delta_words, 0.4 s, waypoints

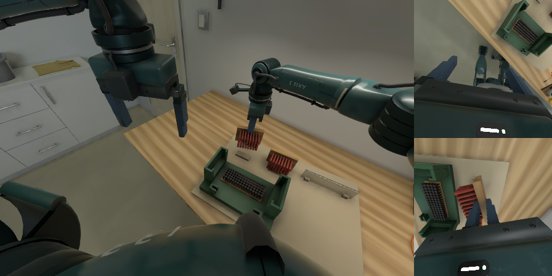R 166 374 441, 0 100 1, 27 -1 96, 15. L -104 187 229, 0 100 0, 97 0 -25, 110. Base. Camera 1323, 0 70 72, 100 0 0

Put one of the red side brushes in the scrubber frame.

R left 44 up 49 near 38 tipnear 1 ccw 32 close 15 L right 0 B500500500
